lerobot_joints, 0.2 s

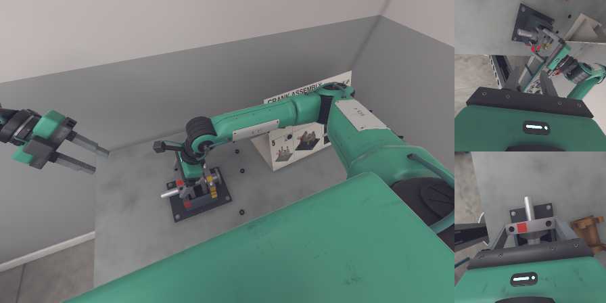R joints 69 33 -90 120 -111 62 -2, 438 11 140, 2 45 -89, 100 -1 1, 96. L joints 87 59 -83 116 -56 75 62, 461 171 313, -27 -56 -78, 23 -82 52, 44. Torso joints 782. Base. Head -22 54. Camera 124 -26 683, 54 -22 -81, -37 -93 0
{"right_j1.pos": 69.1, "right_j2.pos": 33.2, "right_j3.pos": -89.5, "right_j4.pos": 120.4, "right_j5.pos": -110.6, "right_j6.pos": 62.4, "right_j7.pos": -2.1, "right_grip.pos": 87, "left_j1.pos": 86.6, "left_j2.pos": 59.3, "left_j3.pos": -83.3, "left_j4.pos": 115.9, "left_j5.pos": -56.5, "left_j6.pos": 74.5, "left_j7.pos": 61.7, "left_grip.pos": 40, "t1.pos": 781.8, "forward.pos": 0.0, "left.pos": 0.0, "turn_left.pos": 0.0, "pan.pos": -22.0, "tilt.pos": 54.0}

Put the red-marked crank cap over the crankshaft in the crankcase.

{"right_j1.pos": 68.3, "right_j2.pos": 33.2, "right_j3.pos": -89.9, "right_j4.pos": 119.8, "right_j5.pos": -111.4, "right_j6.pos": 61.8, "right_j7.pos": -2.5, "right_grip.pos": 78, "left_j1.pos": 86.6, "left_j2.pos": 59.3, "left_j3.pos": -83.3, "left_j4.pos": 115.9, "left_j5.pos": -56.5, "left_j6.pos": 74.5, "left_j7.pos": 61.7, "left_grip.pos": 40, "t1.pos": 781.9, "forward.pos": 0.0, "left.pos": 0.0, "turn_left.pos": 0.0, "pan.pos": -22.1, "tilt.pos": 53.9}
